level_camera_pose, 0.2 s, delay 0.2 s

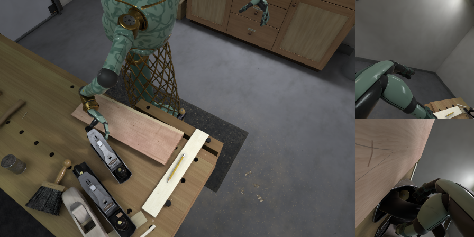R -340 872 465, -23 45 -86, 94 -11 -31, 60, tips 13 3 104, 17 76 105, 4 76 105. L 290 579 849, -62 27 -74, -78 -9 62, 81, tips 13 10 103, 18 -89 104, 3 -89 105. Camera 1807, 0 84 54, 100 0 0
R415718366477545414594489469060t500500500i500500500m500500500 L573645462438527426422491562081t500500500i500500500m500500500

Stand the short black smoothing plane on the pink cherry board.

R416718367460548422582482446060
